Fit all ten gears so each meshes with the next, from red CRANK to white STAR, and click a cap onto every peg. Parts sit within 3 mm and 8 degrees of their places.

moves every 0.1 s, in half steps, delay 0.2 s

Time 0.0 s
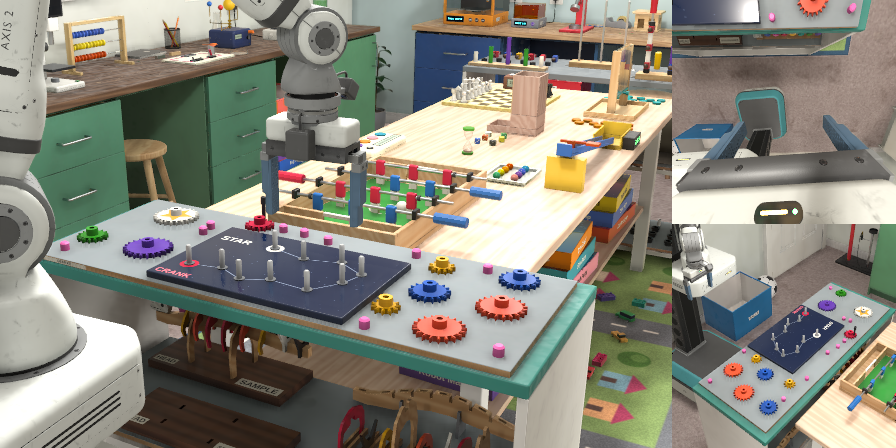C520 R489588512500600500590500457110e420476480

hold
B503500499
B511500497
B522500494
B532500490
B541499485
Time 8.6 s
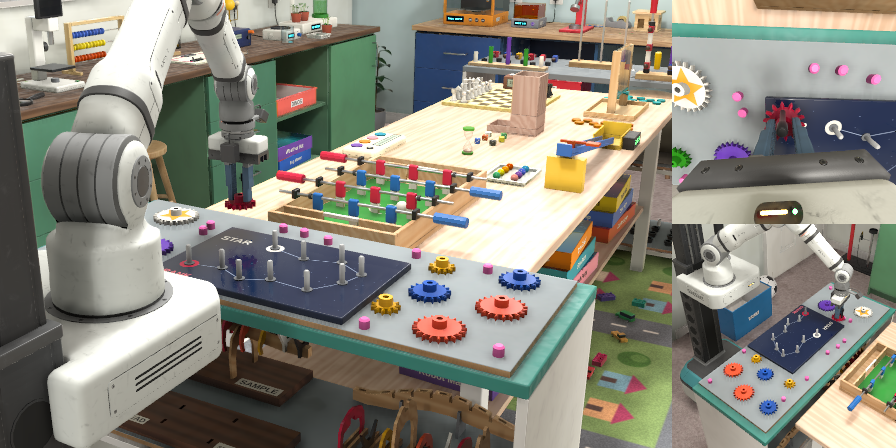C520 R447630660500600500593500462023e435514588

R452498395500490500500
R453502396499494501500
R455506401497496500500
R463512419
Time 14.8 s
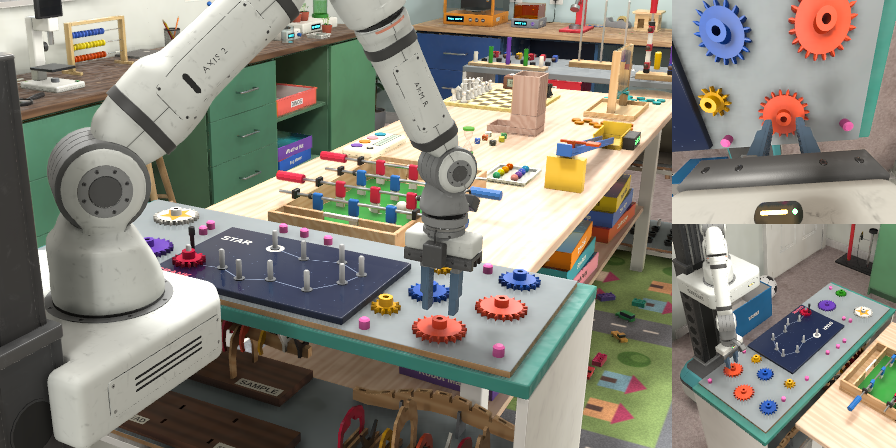C520 R538642557500600501587500451033e490507536

hold
hold
R500510500
R500522500
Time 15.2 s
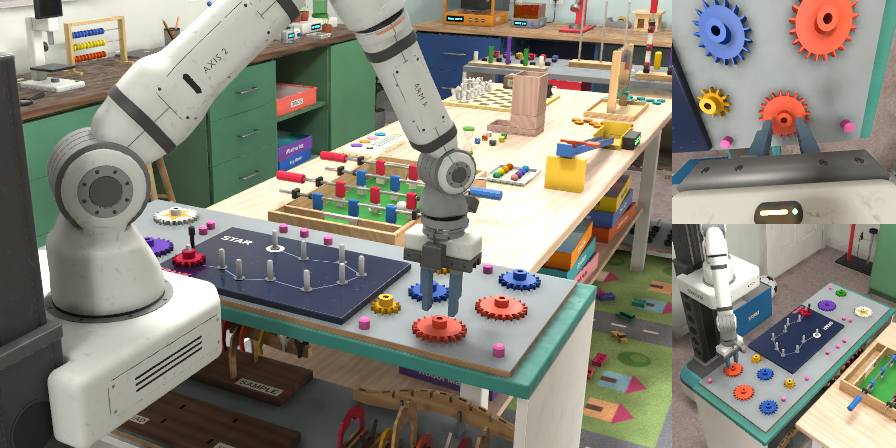C520 R537642557500600500587500451033e490507537

R500530500
R501526501
R500516500
R500506500
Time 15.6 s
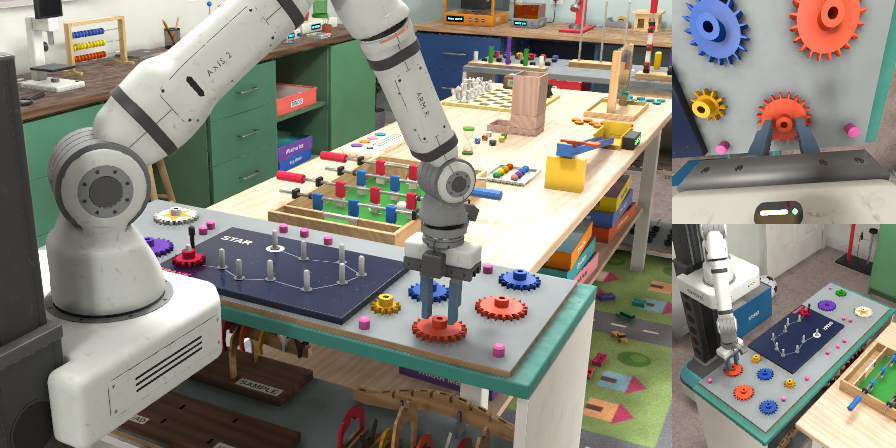C520 R537647557500600500587500451033e492509538

R500500500
hold
hold
R500500500500500500467
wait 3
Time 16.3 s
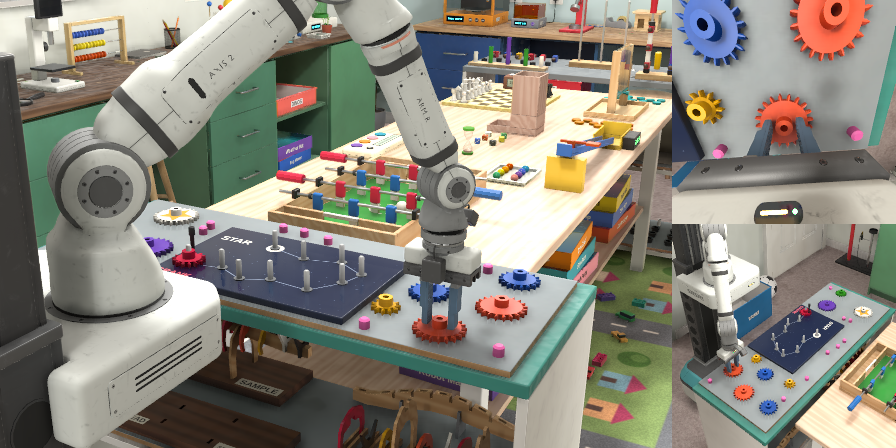C520 R538648557500600500587500451033e493511538

hold
hold
R500490500
R499476501
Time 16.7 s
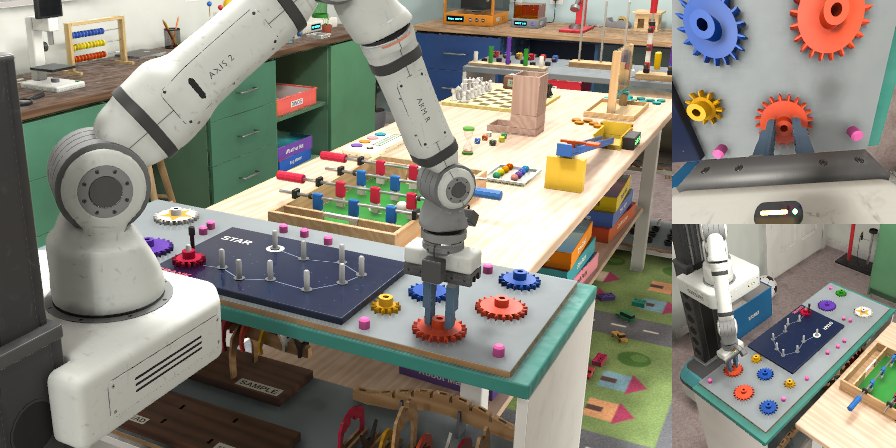C520 R538648557500600500587500451023e493511538

R489452506
R473430516
R451422528
R430434542500498500500
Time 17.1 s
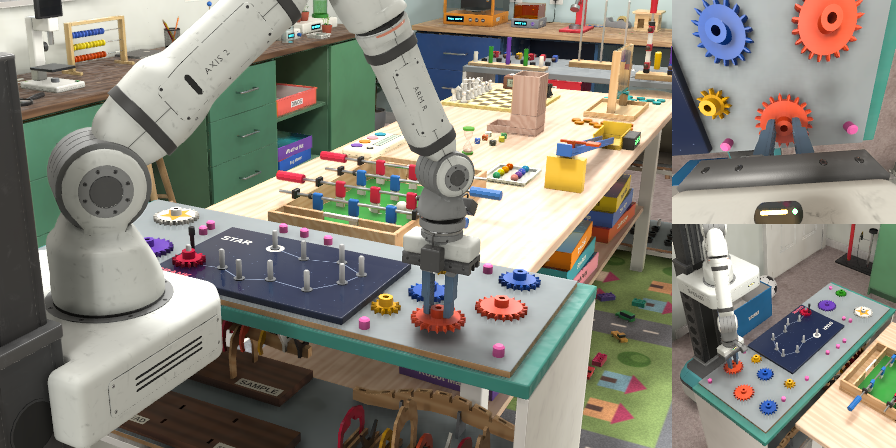C520 R536642558500600501587500451023e490508537

R414456552
R406476558
R403490558500498500500
R403496558
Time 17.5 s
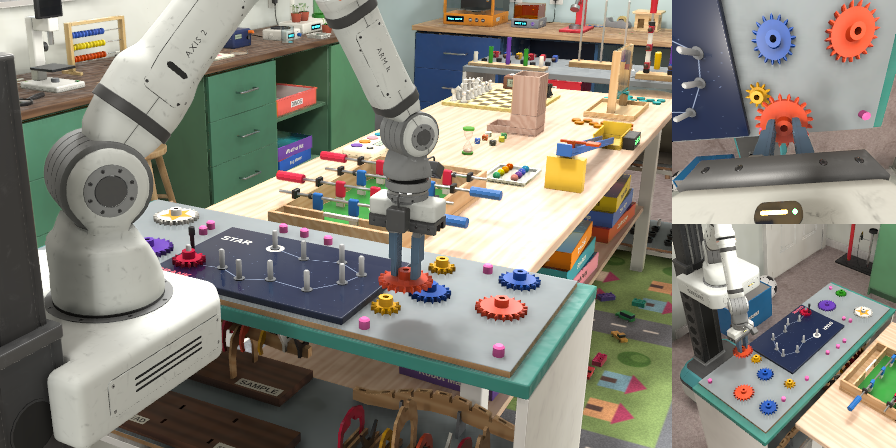C520 R522630567501600500587499451023e477497539

R403498558501496501500
R401500559500496503500
R401500559500496503500
R401500559500496500500
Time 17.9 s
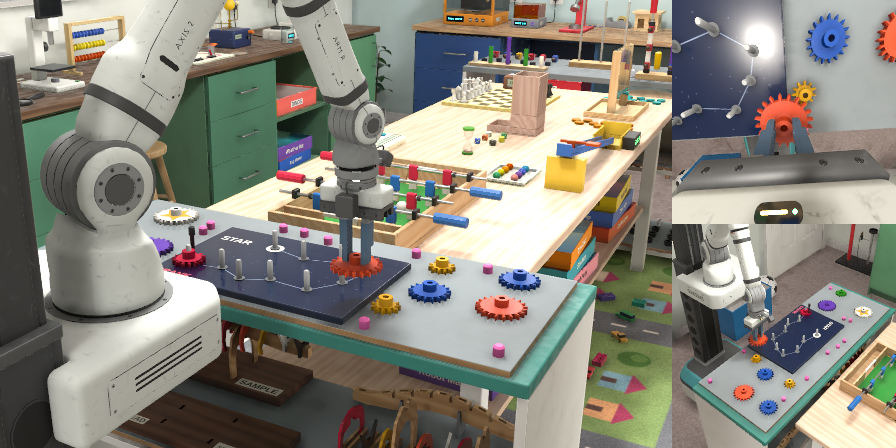C520 R502630579501600500588499453023e466493546

R401500557
R401500557501496501500
R403498558
R404498559
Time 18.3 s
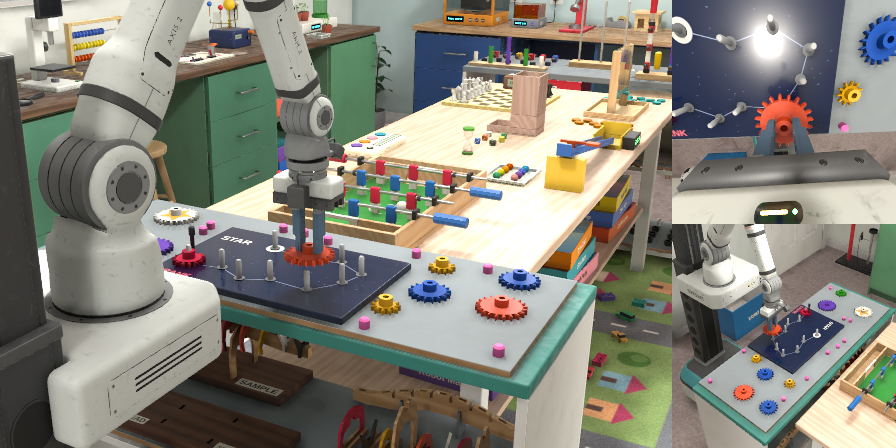C520 R483630591501600500589499455023e456491553

R403500561501498501500
R403502561
R404504559
R408506555
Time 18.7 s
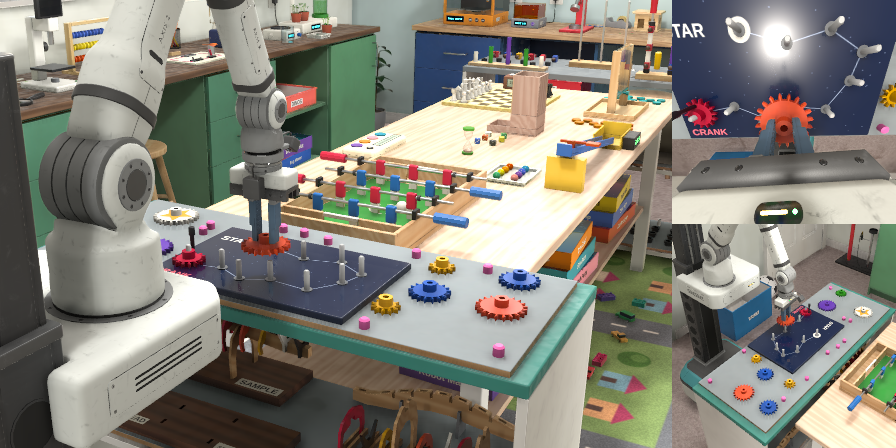C520 R463630604500600500590500457023e445491559

R425512545
R448516531
R474516517
R491510508
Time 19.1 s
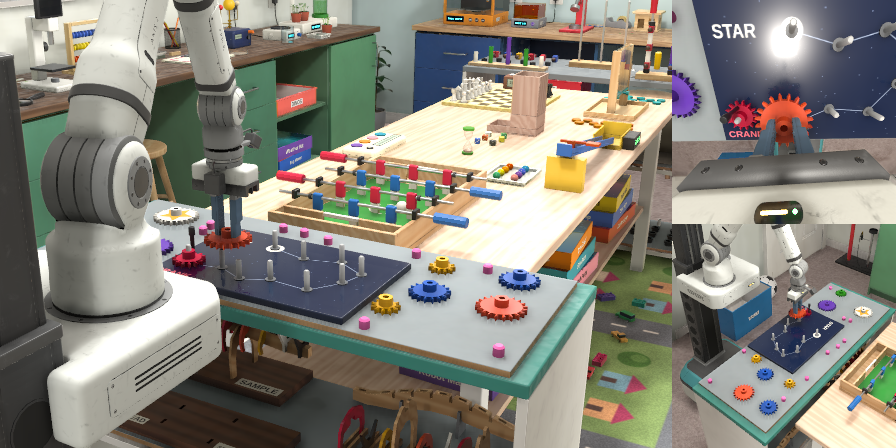C520 R446632614500600501590500457023e436494566

R499504501
R500502500
hold
hold
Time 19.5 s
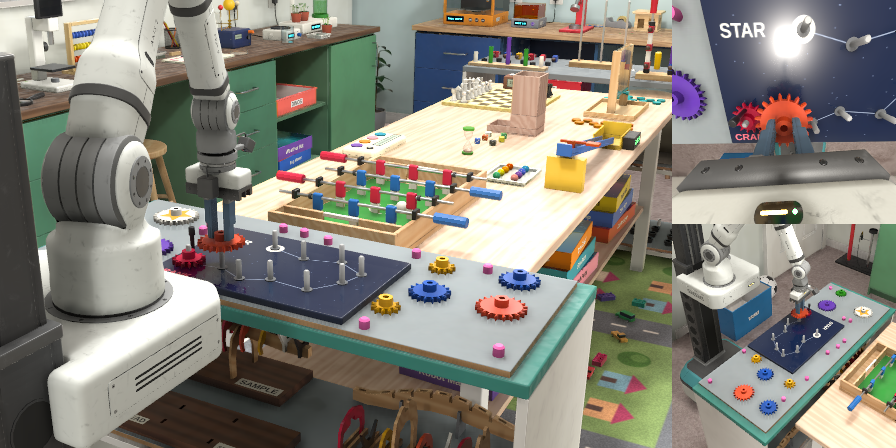C520 R444634616500600501590500457023e434495569

hold
R500504500
R500510500
R500516500499498499500
R500520497
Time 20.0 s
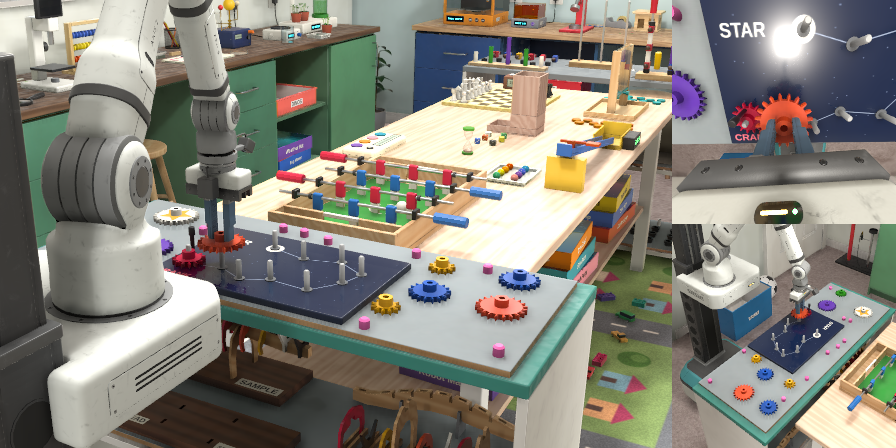C520 R444634616500600501590500457023e435496569

R499530499500500500500
R500540500
R500538500
R500526500
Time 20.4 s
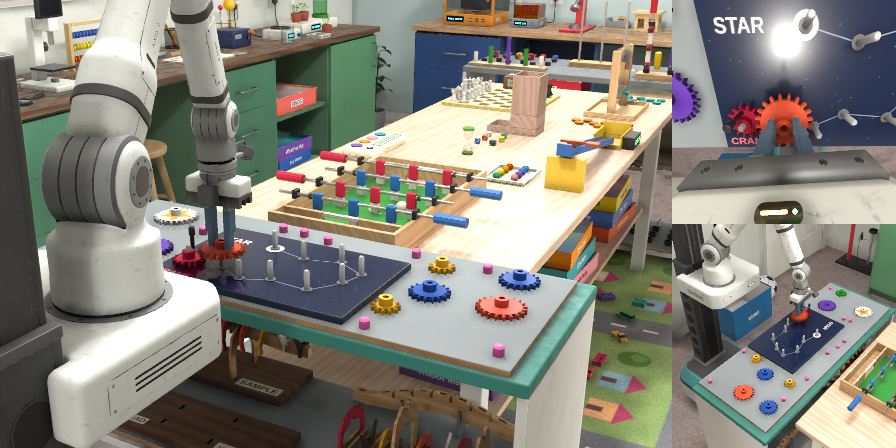C520 R444638616500600500591500458023e435498572

R500512497
hold
R500500500
hold
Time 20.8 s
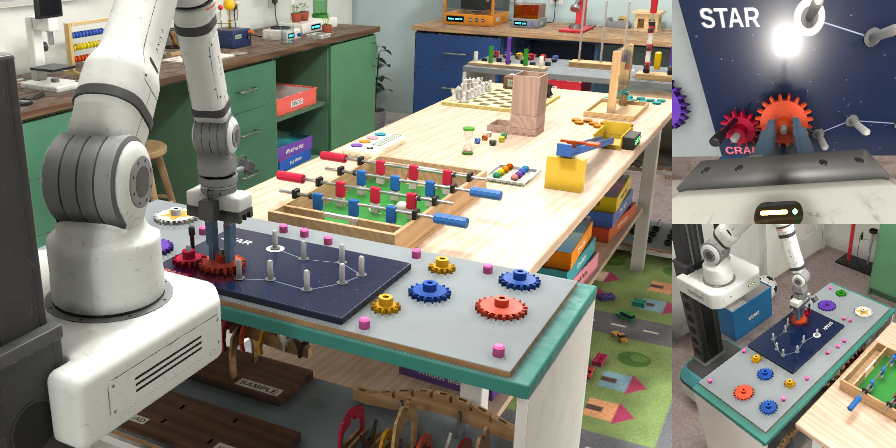C520 R444644616500600501590500457023e436502576

hold
R500500500500500500510
hold
hold
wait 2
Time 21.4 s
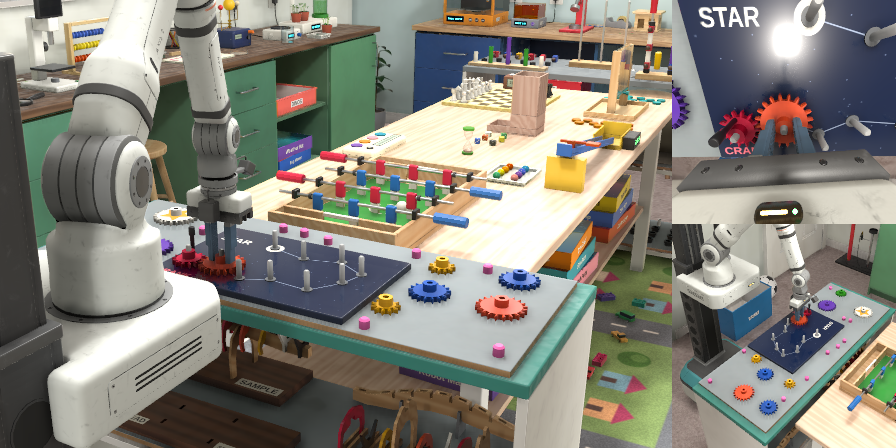C520 R444644616500600501590500457030e436502576

hold
R500490500
R500474500
R506456500
R511444499
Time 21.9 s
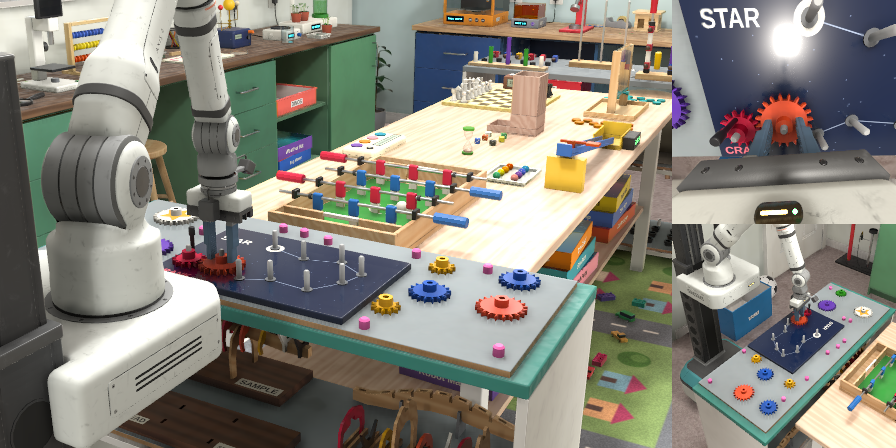C520 R444643616500600501590500457033e436502576

R528450501
R548472503
R573492506
R597500509500502500500
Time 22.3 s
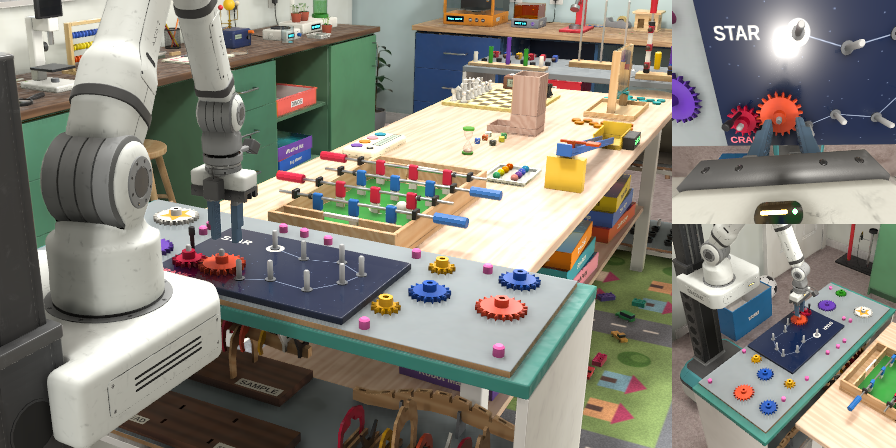C520 R448634616500600501590500457033e436496569

R611500508
R617500508500502500500
R617500508499504499500
R615500509
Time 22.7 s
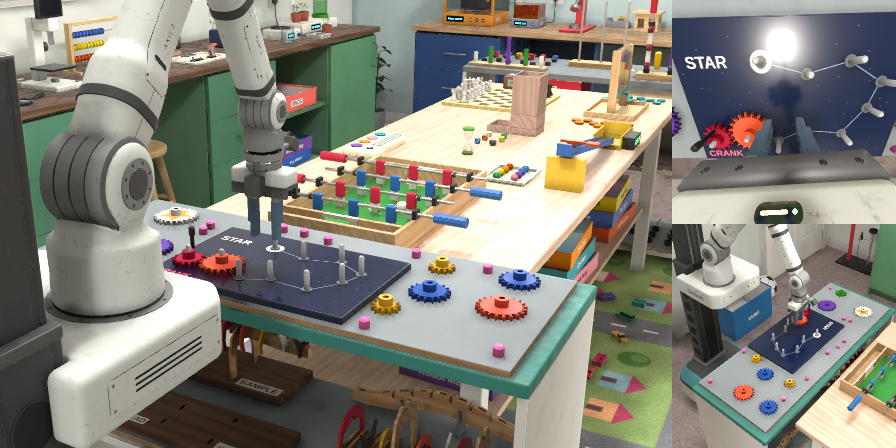C520 R467633617500600501590501457033e446498568

R615500509501504499500
R617500508501504499500
R617500508500504500500
R615500509499504499500
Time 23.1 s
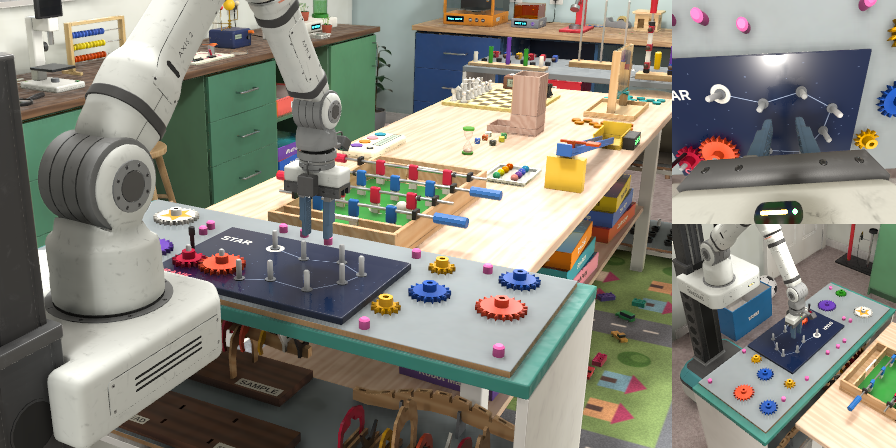C520 R491633618500600501589501454033e458503568

R615500509
R614500508501504499500
R614502508
R615504509
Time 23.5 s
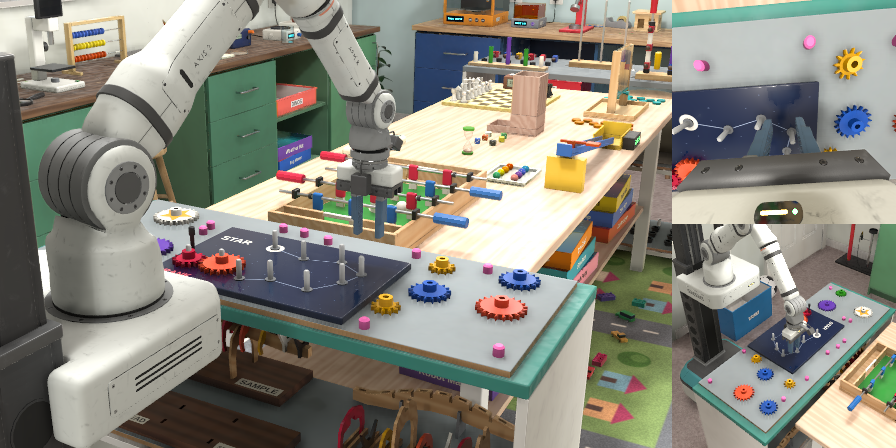C520 R514633619500600500588500452033e470510568

R612514509
R604526507499502499500
R580536504
R547538502
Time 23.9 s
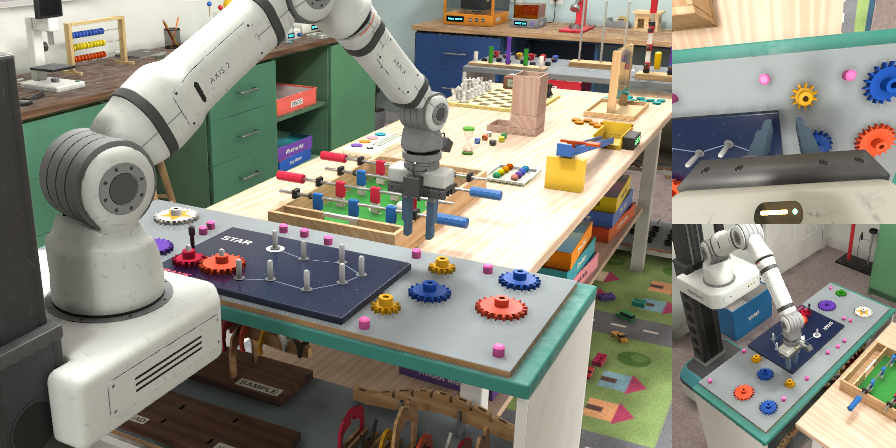C520 R540636620500600500587500451033e485524568

R518530500501500499500
R504516501
hold
R500502500
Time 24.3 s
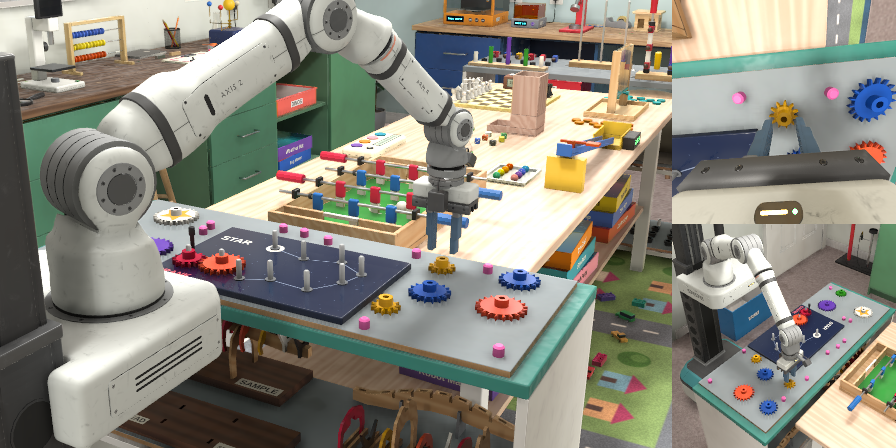C520 R546642621500600500587500450033e489531569

hold
hold
hold
R500510500
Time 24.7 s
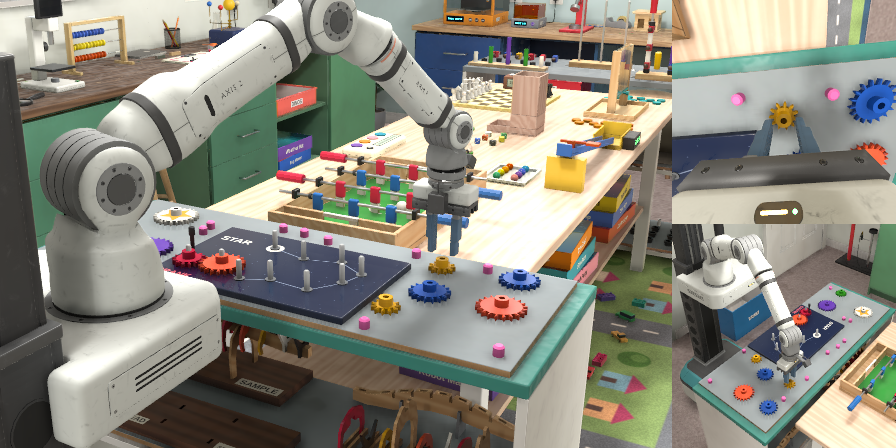C520 R546642621500600500587500450033e489532569

R499522501
R499530501
R499526499
R499516499
hold
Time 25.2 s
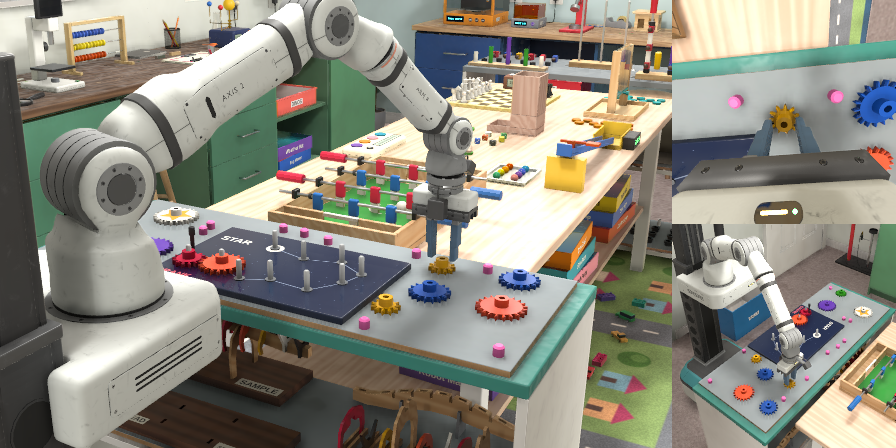C520 R546646621500600500587500450033e490534570

hold
R500500500
hold
R500500500500500500467
hold
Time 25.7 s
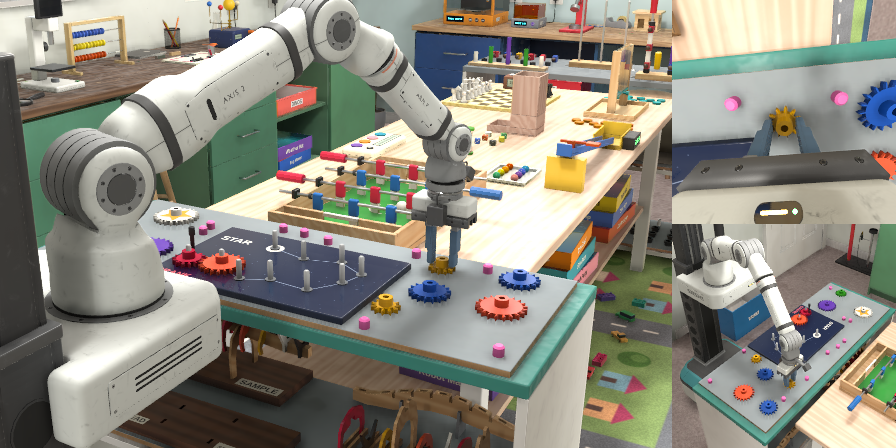C520 R546648621500600500587500450033e490535570

hold
hold
hold
hold
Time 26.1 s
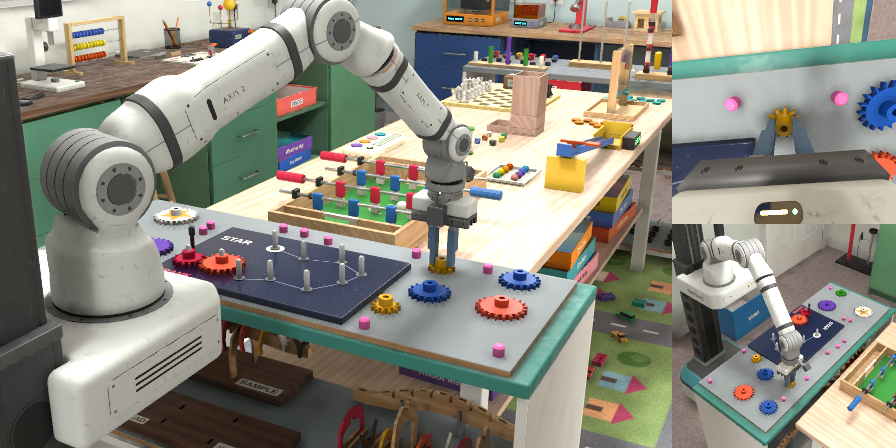C520 R546648621500600500587500450023e490535570

R499490499
R499474499
R484448497
R464424492
R434418487
R410434481
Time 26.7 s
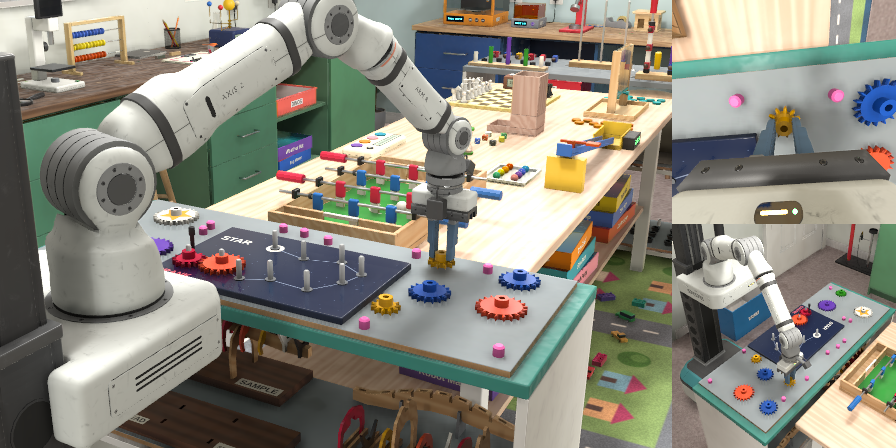C520 R545643621500600500587500450023e489532569

R392460476
R382482475
R381492474
R381498474
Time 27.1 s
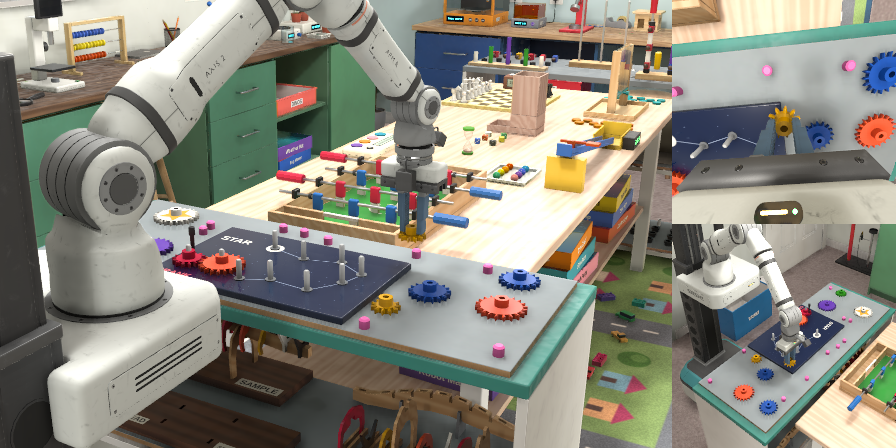C520 R528630618501600501587499450023e478514565

R381498474
R381498474
R381498474
R381500474
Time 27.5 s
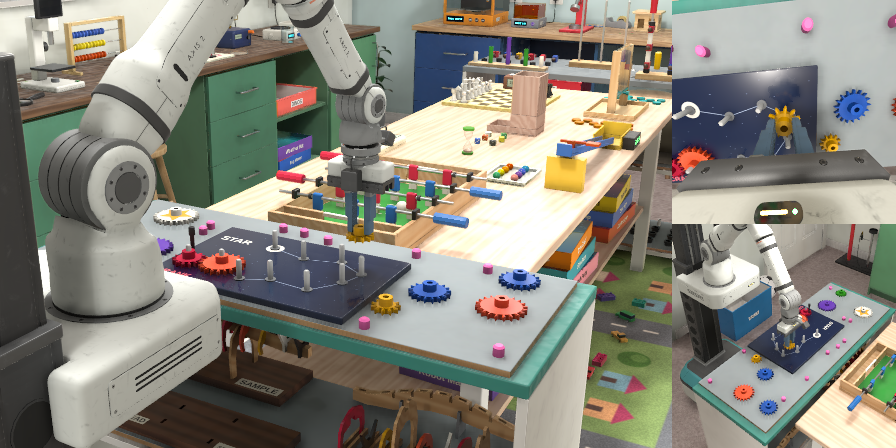C520 R504630613501600500587499450023e465503563

R381500474
R381500474
R382502475
R387506477
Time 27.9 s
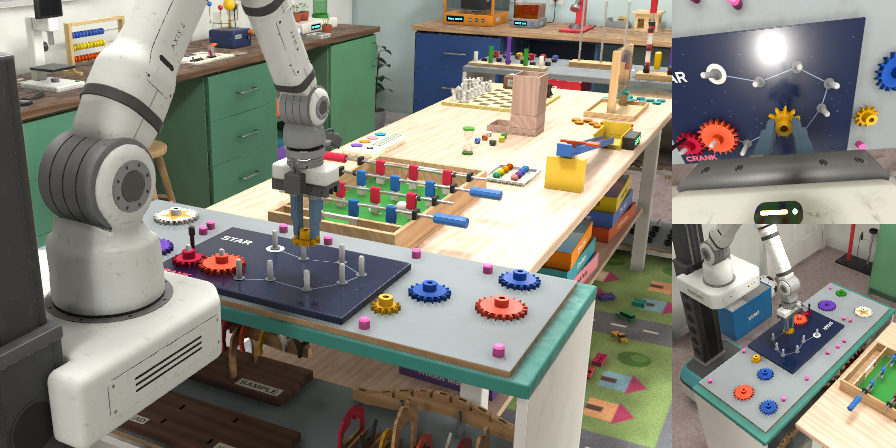C520 R480630608501600500587499450023e453496562

R405512480
R435518485
R464518492
hold
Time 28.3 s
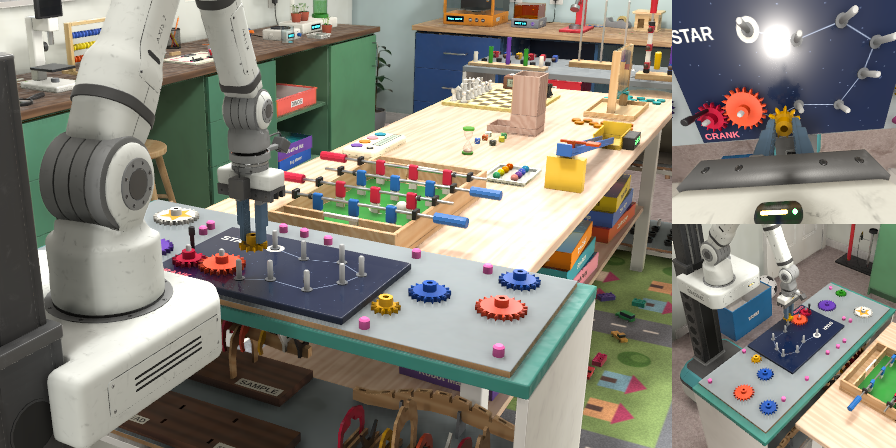C520 R458631604501600500587499450023e442492561

R497504500
R500502500
hold
R500500500
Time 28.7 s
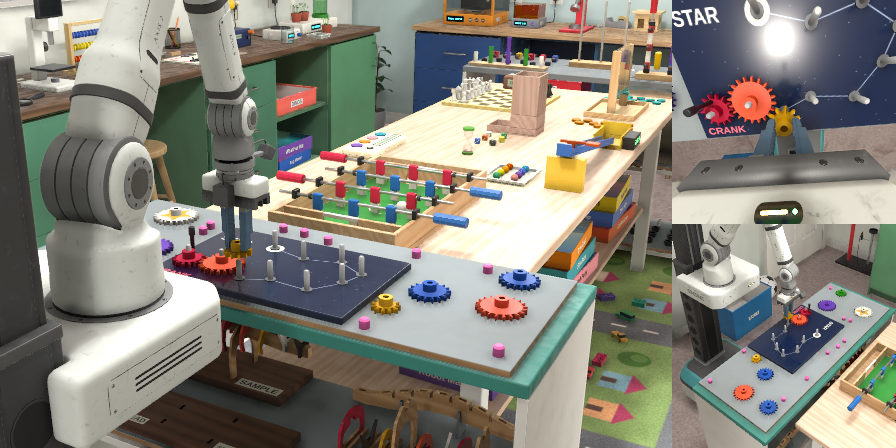C520 R453633603500600500587500450023e440492563

hold
hold
R500504500500502500500
R500510500
R500516500
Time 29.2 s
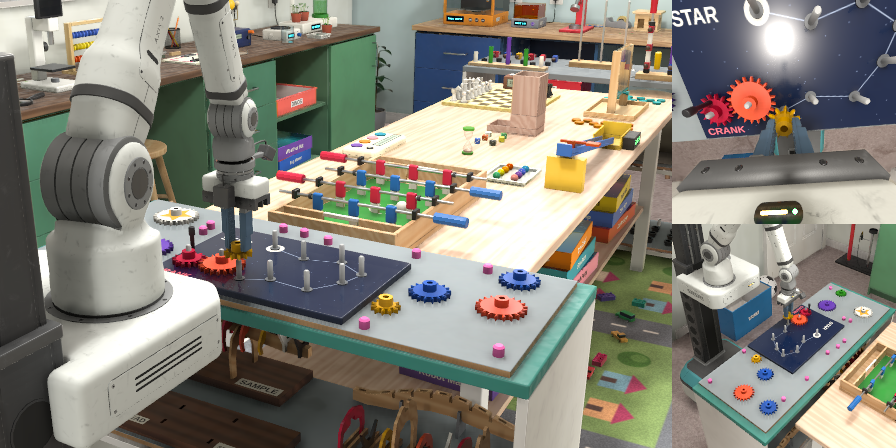C520 R453634603500600500587500450023e440493563

R500520500
R500532500
R501542499
R500538500
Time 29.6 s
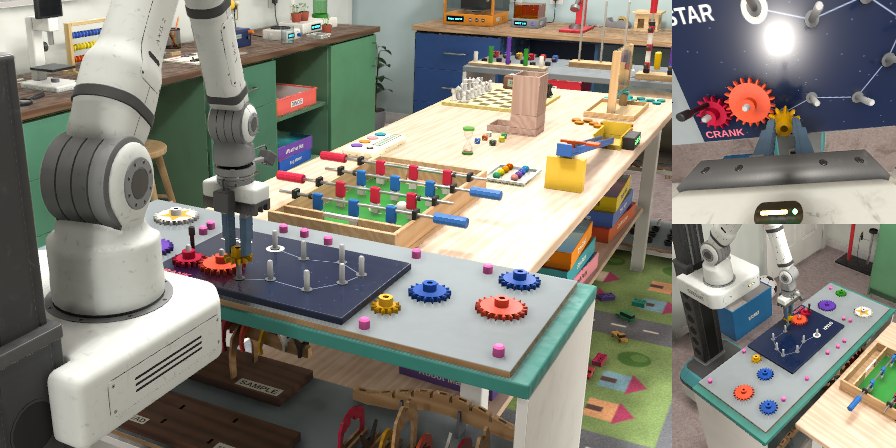C520 R453637603500600500586500450023e441495567

R500526500
hold
R500504500
hold
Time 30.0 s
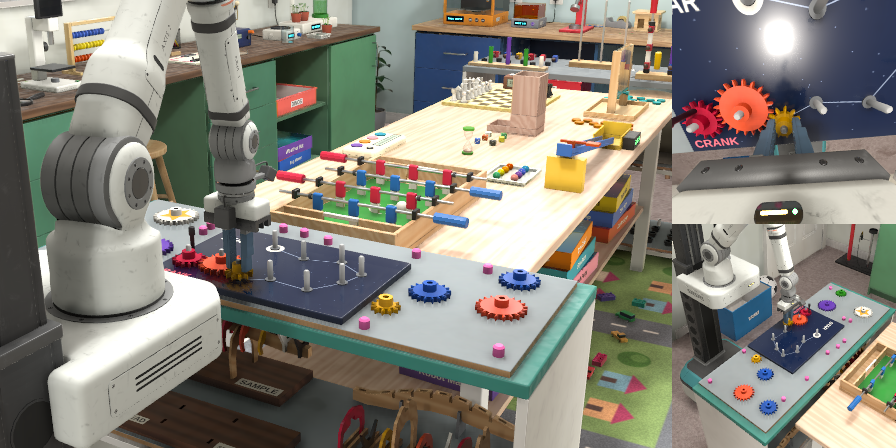C520 R453644603500600500586500450023e443499571

hold
hold
R500498500500500500510
hold
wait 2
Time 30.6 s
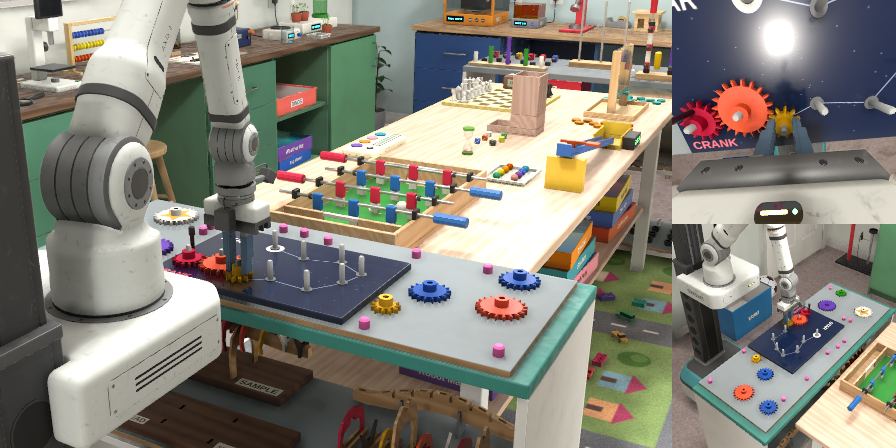C520 R453644603500600500586500450024e443499571

R500492500
R501476499
R504458498
R511444499
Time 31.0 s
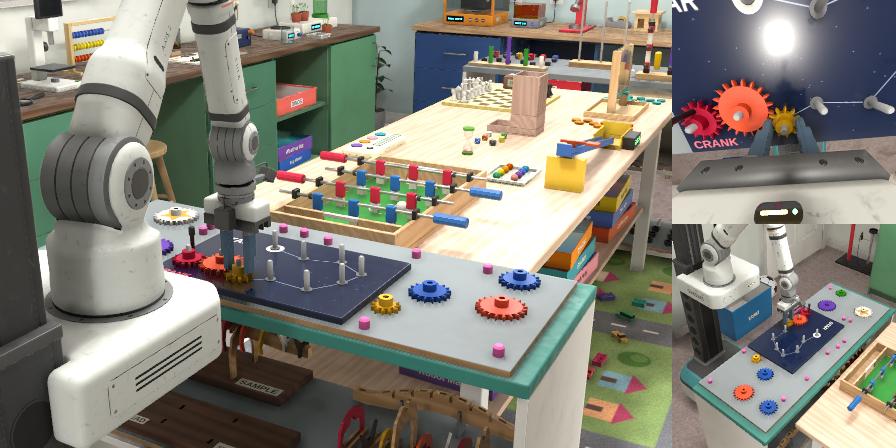C520 R453643603500600500586500450033e443499571

R527450497
R548470494
R572492492
R596500492
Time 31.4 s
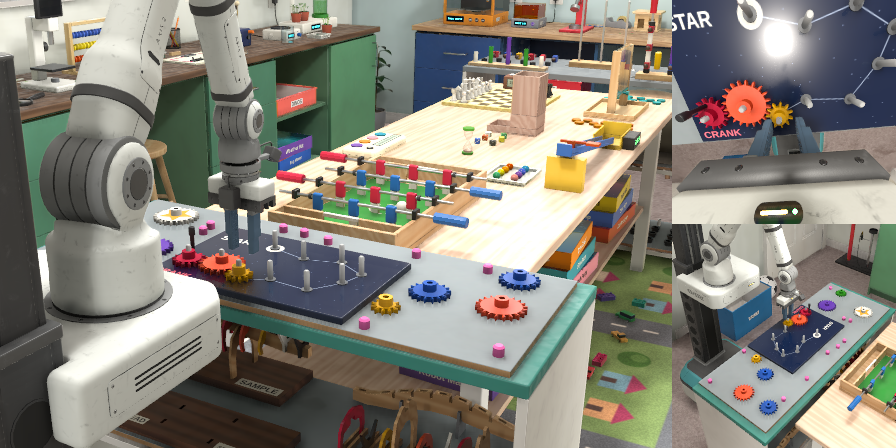C520 R457634602500600500586500450033e442493564

R608502490
R614500489
R614500486
R615500488
